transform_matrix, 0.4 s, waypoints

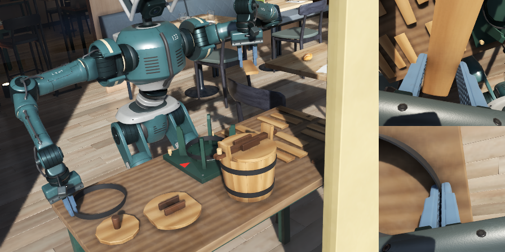R 353 -546 13, -1 10 -99, 0 -99 -10, 2. L 389 195 320, 0 1 -100, -57 -82 0, 40. Base. Camera 1504 -810 756, -77 49 -41, 58 81 -11
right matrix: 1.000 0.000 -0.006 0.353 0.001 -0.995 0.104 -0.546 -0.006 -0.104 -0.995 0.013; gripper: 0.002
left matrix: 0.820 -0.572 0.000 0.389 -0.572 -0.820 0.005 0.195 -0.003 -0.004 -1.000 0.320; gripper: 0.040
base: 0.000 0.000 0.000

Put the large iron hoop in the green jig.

right matrix: 1.000 0.000 -0.004 0.354 0.000 -0.995 0.104 -0.531 -0.004 -0.104 -0.995 0.067; gripper: 0.000
left matrix: 0.820 -0.572 0.000 0.390 -0.572 -0.820 0.005 0.195 -0.003 -0.004 -1.000 0.320; gripper: 0.001
